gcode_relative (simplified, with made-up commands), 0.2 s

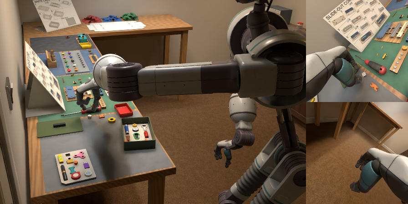R 74 -415 515, 0 -1 -100, 50 -86 1, 60, tips 21 18 153, 30 98 155, 6 98 154. L 780 -219 916, 1 1 -100, -100 5 -1, 13, tips 21 -35 153, 24 -82 155, 9 -54 93. Base. Camera 362 1173 1676, 7 -89 -45, -100 -9 2

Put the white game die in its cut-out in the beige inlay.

T1 G91 G1 X0.0 Y0.0 Z0.0 A0.0 B0.0 C0.0 S60.0
T2 G91 G1 X1.8 Y-4.5 Z-9.1 A0.0 B0.0 C0.0 S13.0
